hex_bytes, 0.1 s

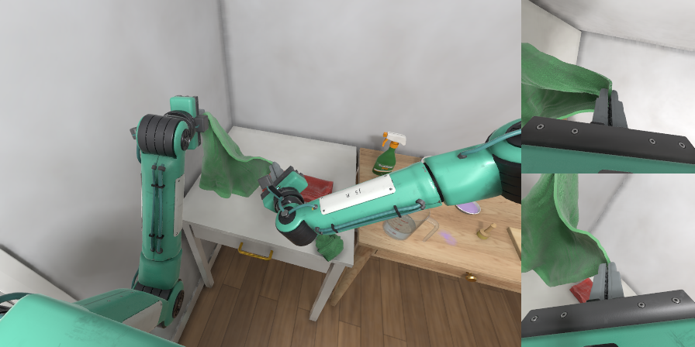R 39 460 496, -18 13 98, 66 -72 21, 2. L -157 332 560, 9 34 94, 4 -94 34, 3. Base. Head 16 44. Camera 1586, 0 70 72, 100 0 0

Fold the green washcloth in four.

81C7CB7DA83E7D2776FFF86377C80C8147D280BFEC800800800800800
